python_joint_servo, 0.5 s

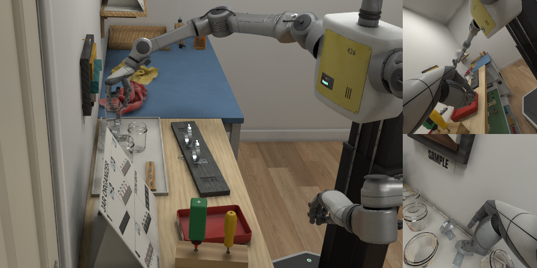R joints 43 77 -61 61 -60 34 165, 681 -550 158, 3 25 -97, 100 -10 1, 19, tips 14 26 134, 17 75 136, 7 47 80, -11 43 71. L joints 8 79 -14 104 143 -75 -87, 431 370 193, -3 -47 -88, 6 88 -47, 0, tips 19 -53 132, 24 -61 136, 6 -49 132, -11 -55 131. Torso joints 816. Camera 1207 1177 968, -41 -79 -46, -90 43 6
right.servo_j([0.744, 1.347, -1.066, 1.071, -1.054, 0.593, 2.887])
right.gripper.move(0.019)
right.move_thumb(0.014, 0.026, 0.134)
right.move_index(0.017, 0.075, 0.136)
right.move_middle(0.007, 0.047, 0.080)
right.move_ring(-0.011, 0.043, 0.071)
left.servo_j([0.132, 1.374, -0.236, 1.819, 2.495, -1.303, -1.514])
left.gripper.move(0.000)
left.move_thumb(0.019, -0.053, 0.132)
left.move_index(0.024, -0.061, 0.136)
left.move_middle(0.006, -0.049, 0.132)
left.move_ring(-0.011, -0.055, 0.131)
torso.move(0.816)

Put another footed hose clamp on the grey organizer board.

right.servo_j([0.757, 1.346, -1.094, 1.070, -1.085, 0.563, 2.963])
right.move_thumb(0.015, 0.026, 0.134)
right.move_index(0.016, 0.075, 0.136)
right.move_ring(-0.011, 0.044, 0.071)
left.move_thumb(0.021, -0.074, 0.121)
left.move_index(0.021, -0.042, 0.128)
left.move_middle(0.006, -0.047, 0.131)
